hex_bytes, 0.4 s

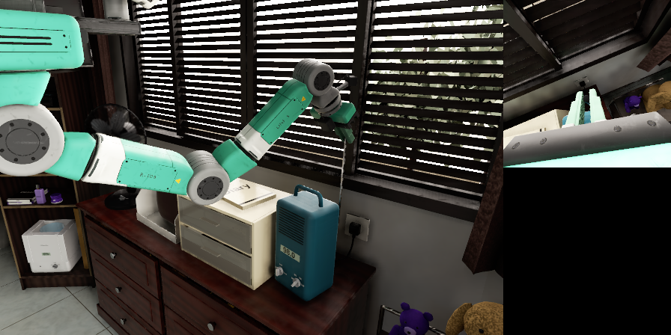R 260 216 903, 53 74 41, 62 0 -79, 11. Camera 699, 0 32 95, 100 0 0

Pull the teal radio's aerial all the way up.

8077F780481180B8109E9
